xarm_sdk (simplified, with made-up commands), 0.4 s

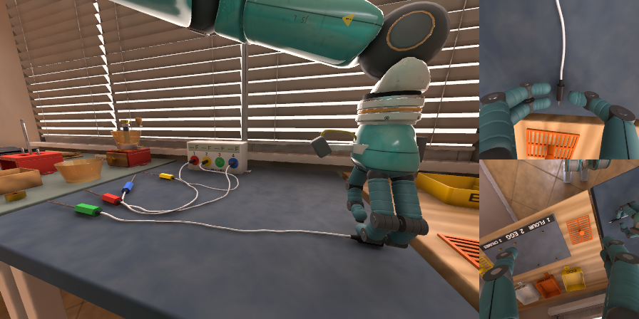R 444 -222 260, 0 0 -100, 0 100 0, 126, tips 0 -75 146, 12 74 147, -12 74 147. L 442 32 24, -1 0 -100, 94 35 -1, 23, tips 0 21 129, 12 -19 131, -12 -19 131. Base. Head 37 12. Camera 171 55 169, 79 58 -21, 60 -80 0
right.set_servo_cartesian([444.3, -222.0, 259.6, 180.0, 0.0, 179.9])
right.set_gripper_position(850)
right.move_thumb(0.0, -74.9, 145.6)
right.move_index(11.5, 73.6, 146.7)
right.move_middle(-11.5, 73.6, 146.7)
left.set_servo_cartesian([441.8, 32.3, 24.3, -179.4, -0.3, 110.4])
left.set_gripper_position(153)
left.move_thumb(0.0, 20.6, 129.2)
left.move_index(11.5, -19.4, 130.7)
left.move_middle(-11.5, -19.1, 130.8)
base.move(0.0, 0.0, 0.0)
head.move(36.5, 11.9)

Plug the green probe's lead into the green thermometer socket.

right.set_servo_cartesian([444.5, -222.1, 259.5, 180.0, 0.0, 179.9])
left.set_servo_cartesian([442.5, 32.3, 3.8, -179.4, -0.4, 110.2])
left.set_gripper_position(152)
left.move_thumb(0.0, 20.9, 129.1)
left.move_index(11.5, -19.2, 130.6)
left.move_middle(-11.5, -19.5, 131.3)
base.move(0.2, 0.1, 0.0)
